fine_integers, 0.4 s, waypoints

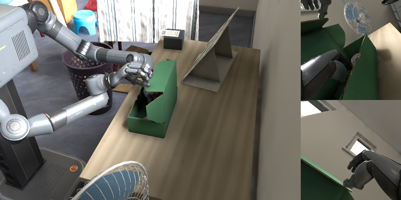R 662 82 262, 97 9 -23, 23 2 97, 31, tips 16 17 125, 25 65 124, 6 65 124, -14 65 121. L 648 163 32, 23 -28 -93, -57 74 -36, 0, tips 16 -49 120, 24 -53 125, 6 -53 124, -13 -52 121. Base. Camera 1008 -766 926, -28 71 -64, 93 36 -2
66206,8241,26192,13280,14514,11486,3135,1639,1731,12496,2517,6509,12424,560,6523,12440,-1422,6529,12065,64778,16252,3180,-9534,28077,-5145,0,1553,-4910,12033,2404,-5342,12512,560,-5277,12398,-1298,-5168,12089,0,0,0

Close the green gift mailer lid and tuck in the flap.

65794,8202,27059,13403,14651,11397,2465,1643,2510,12421,2514,6512,12422,560,6470,12459,-1449,6544,12052,64814,16366,1791,-9616,28238,-4976,35,1960,-6699,11090,2300,-3495,11676,560,-4454,12054,-1343,-5157,12091,5,0,-2
